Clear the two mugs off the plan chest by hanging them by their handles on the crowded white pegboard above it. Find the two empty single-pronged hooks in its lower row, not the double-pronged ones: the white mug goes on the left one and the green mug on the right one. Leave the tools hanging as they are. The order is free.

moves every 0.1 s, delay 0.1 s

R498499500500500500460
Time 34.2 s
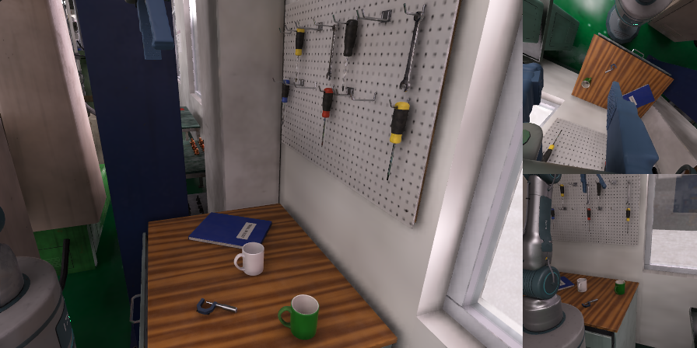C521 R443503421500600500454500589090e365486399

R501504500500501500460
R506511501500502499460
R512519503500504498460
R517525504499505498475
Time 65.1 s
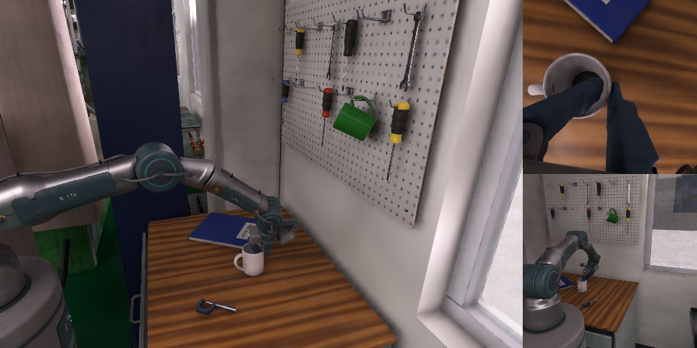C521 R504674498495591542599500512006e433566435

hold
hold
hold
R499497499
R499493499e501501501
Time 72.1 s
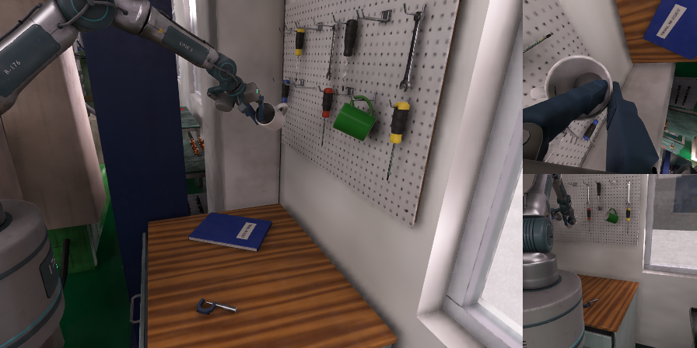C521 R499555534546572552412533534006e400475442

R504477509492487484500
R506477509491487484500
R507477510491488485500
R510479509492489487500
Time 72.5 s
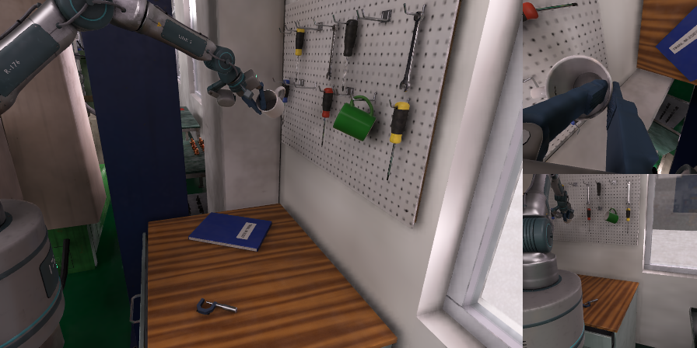C521 R501547538551568552416552514006e399475444

R512482508494491489500
R514487506497495493500
R514491504499498496500
R509493501
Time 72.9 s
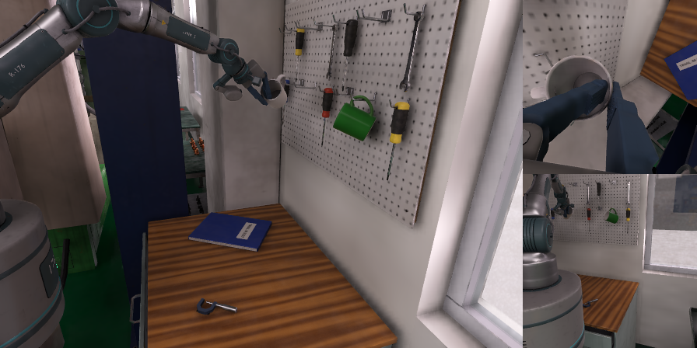C521 R506540543555566552426567494006e401479446

hold
hold
hold
hold
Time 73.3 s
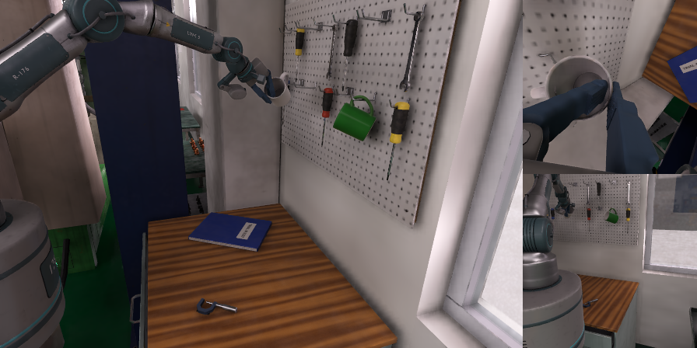C521 R509539544555565552427568493006e402481447

hold
R500498498
R501498497
hold
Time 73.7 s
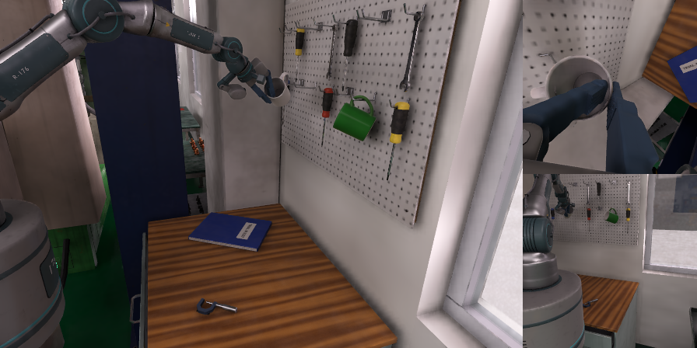C521 R509539544555565552427568494006e403481447

hold
hold
R504499499501500500500
R510502501502501500500
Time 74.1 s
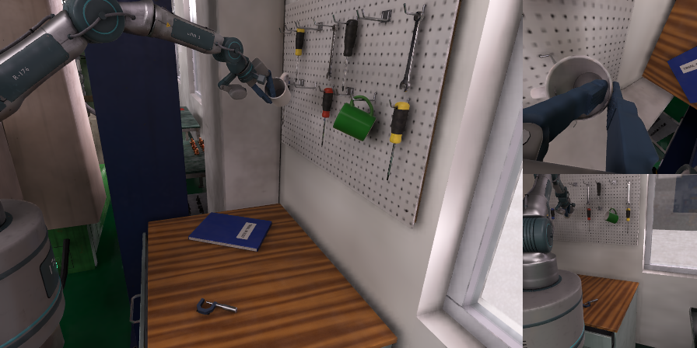C521 R509539544555565552426567494006e403481447

R515506503503502500500
R517507504
R516508504502501500500
R515509503
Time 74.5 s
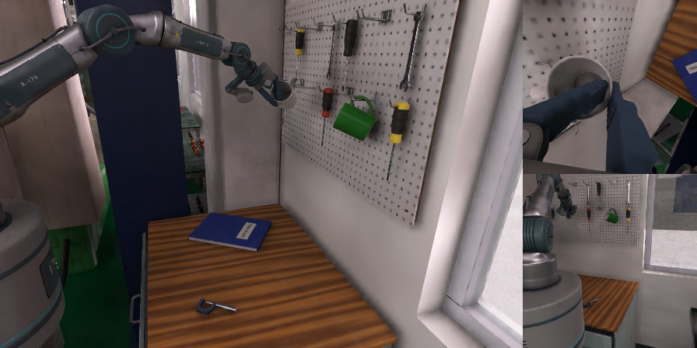C521 R516542546555565553426567496006e407488449

R514508501500500498500
R513507500500500495500
R510505500500500494500
R508503500499500494500
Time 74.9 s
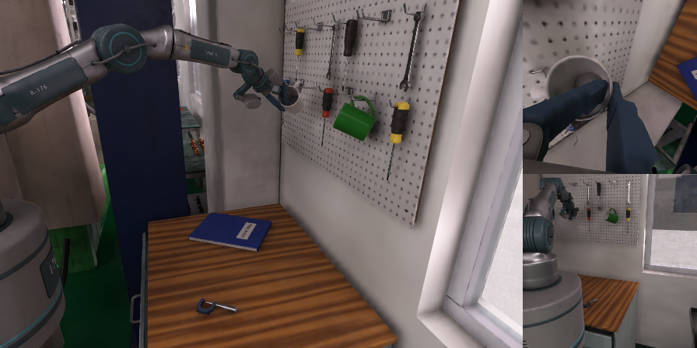C521 R522546548557563552427568496006e412498452

R507501499499500494500
R506502498499501493500
R506502498500501494500
R505502498499500494500
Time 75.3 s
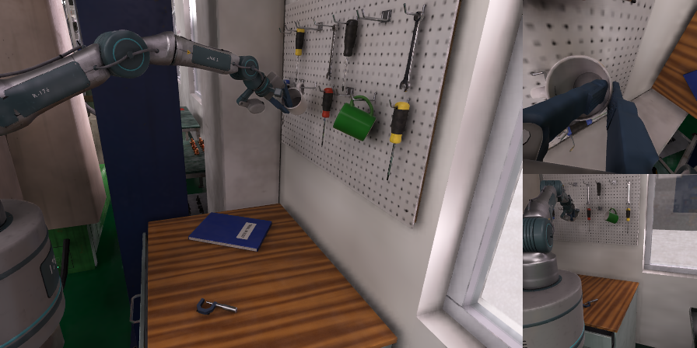C521 R526549548563559551434575495006e413501453

R506501498499500494500
R506502498499501494500
R506501498500501494500
R505501498500500494500
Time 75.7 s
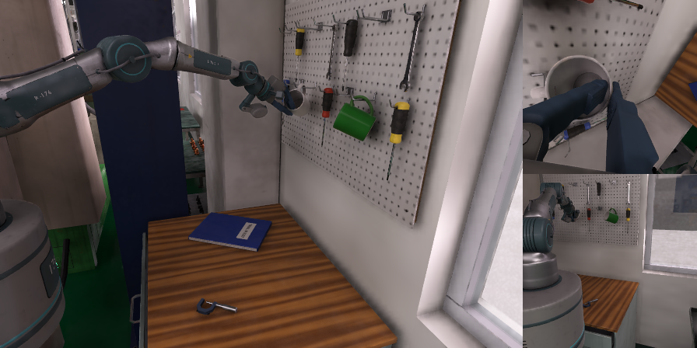C521 R529550549567555549439579494006e413503454

R505501498499500495500
R506501498499500495500
R505501498499500495500
R504500498500501495500
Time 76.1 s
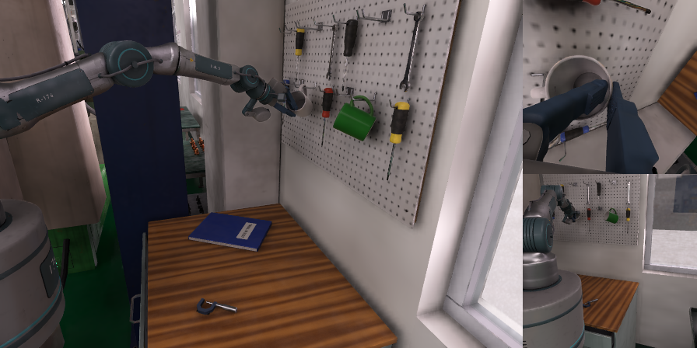C521 R532551549571551549445584493006e414506455

R503500497500501496500
R502500497
R500500497499500499500
hold
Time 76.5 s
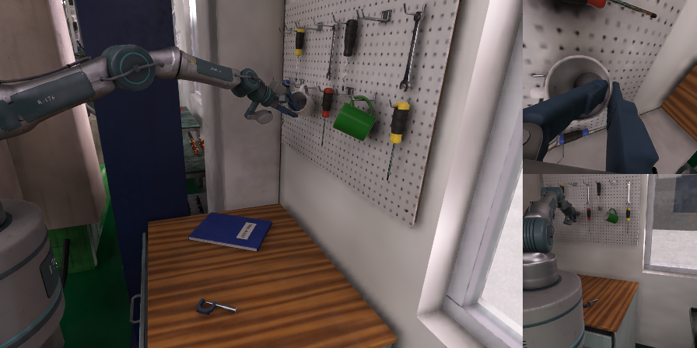C521 R534552549574547548450587493006e414508456

hold
R498498497501500499500
hold
R497498497500500500500
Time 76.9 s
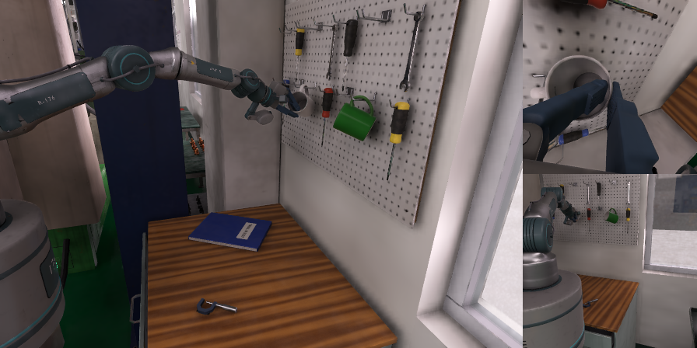C521 R535552549575546548451587493006e414509456

R497498497
hold
hold
hold
R497498497
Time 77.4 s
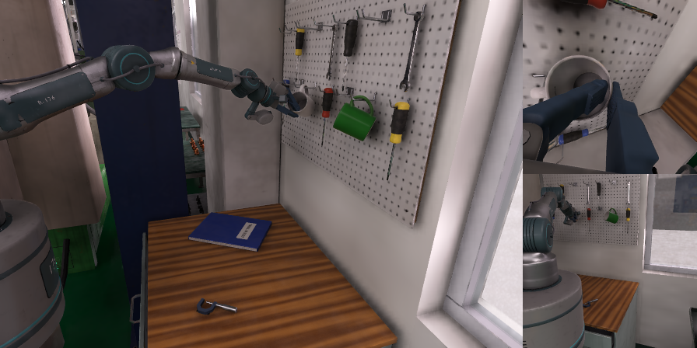C521 R535552549575546548451587493006e414508456

hold
hold
hold
R498499497500500500530
hold
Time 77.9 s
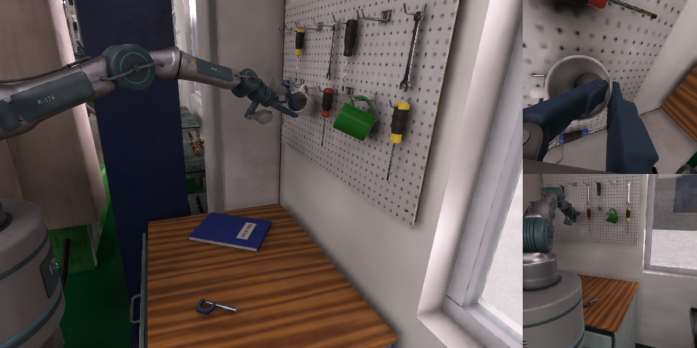C521 R534552549575547548451587492006e414508456

hold
hold
hold
hold
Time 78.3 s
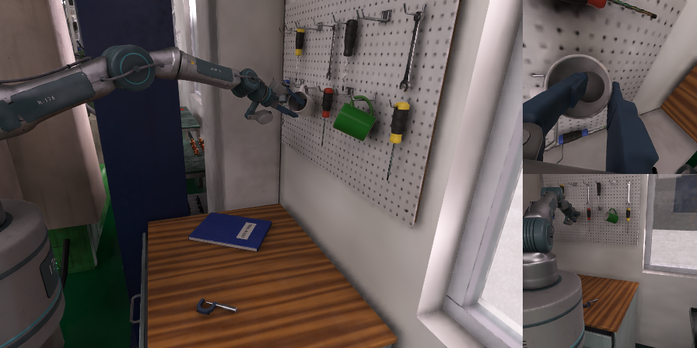C521 R534552549575547548451587492036e414508456

R497499497
R495501495
R492501493
R490498490
R488495488
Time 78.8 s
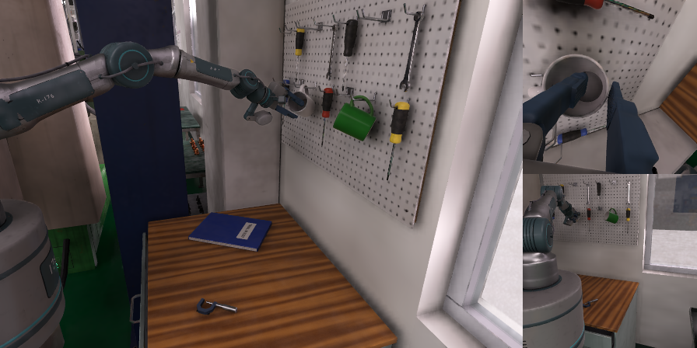C521 R533553548575547548451587492036e414506455

R486493486500500501500
R485492484
R484490483
R482490481499500501500
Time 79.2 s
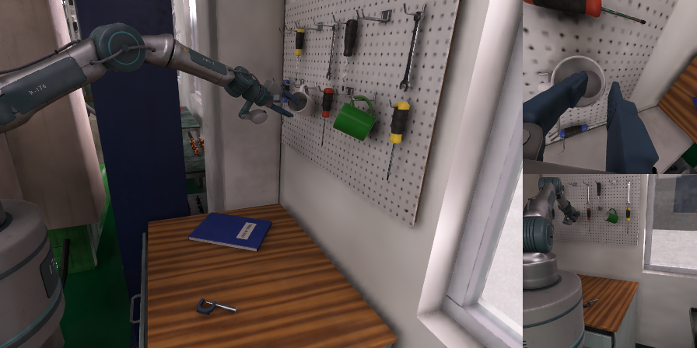C521 R529550544574547548450586492036e410496452

R479489479497500503500
R477489478496501506500
R475491479495501508500
R473493480494500509500
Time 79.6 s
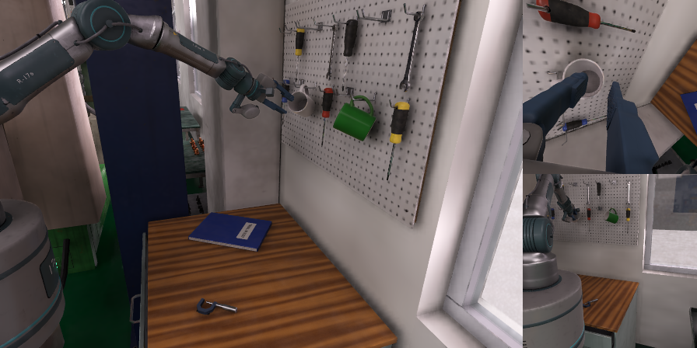C521 R521546536572551546447584490036e405484447

R470494481494500510500
R468494482494500510500
R470495484494500509500
R474496486495500508500
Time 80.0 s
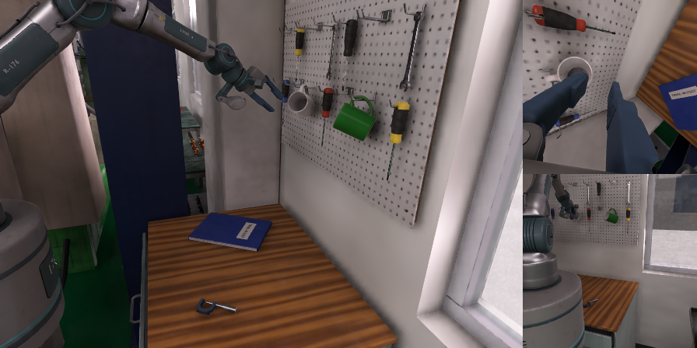C521 R509544529565564541436575484036e398474442

R480497489496500506500
R486498492
R493499496499500502500
R497498498
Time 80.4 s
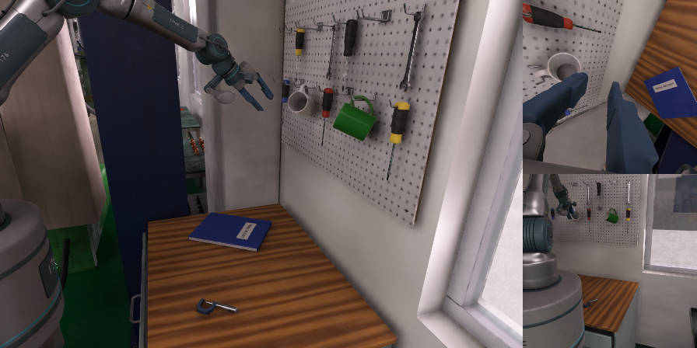C521 R501543525559571537430569480036e394469439

hold
hold
hold
hold
R499498498
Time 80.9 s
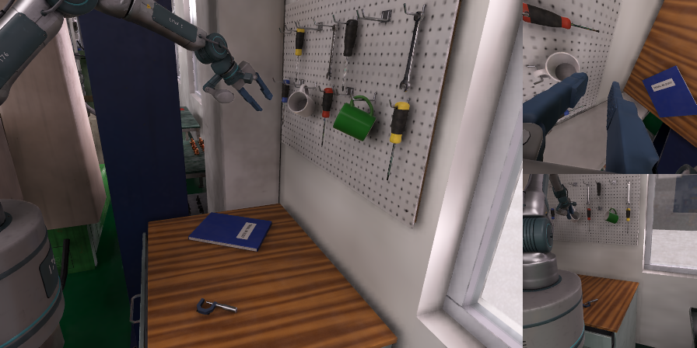C521 R500543525558572537429568479036e394469439

R498498498
hold
hold
hold
hold
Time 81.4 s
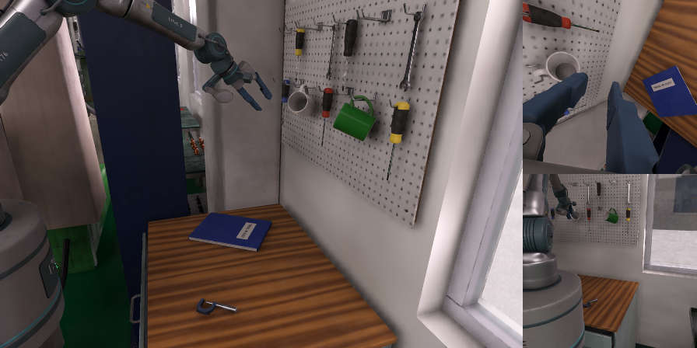C521 R500543524558572537429568479036e394468439

hold
hold
hold
hold
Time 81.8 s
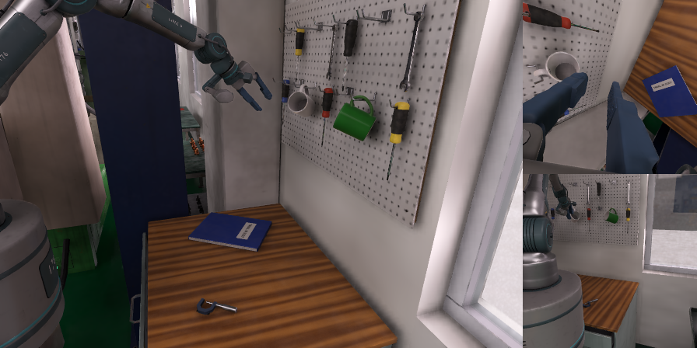C521 R500543524558572537429568479036e394468439

hold
